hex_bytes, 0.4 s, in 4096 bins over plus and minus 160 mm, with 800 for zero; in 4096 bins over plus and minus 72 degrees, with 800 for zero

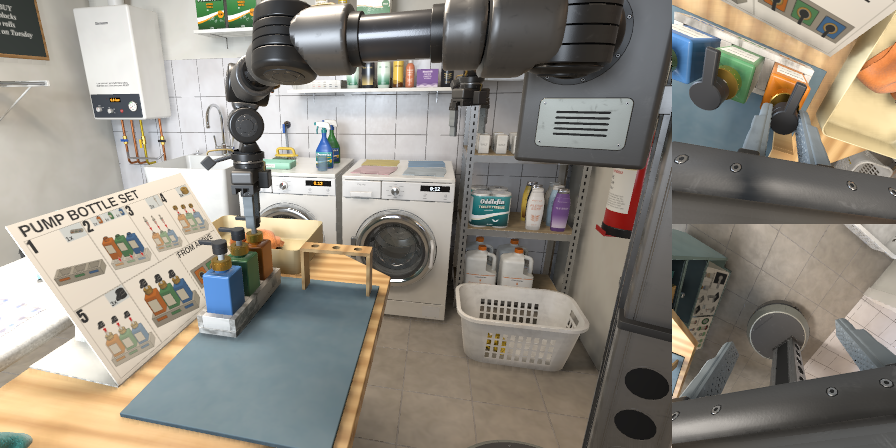R 394 122 1226, 1 100 0, 86 0 51, 110. L -189 273 849, 0 100 0, 9 0 100, 27. Base. Camera 453, 0 32 95, 100 1 0

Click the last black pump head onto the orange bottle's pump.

8008008008008008000007FD7FD877800800800DBC800800800
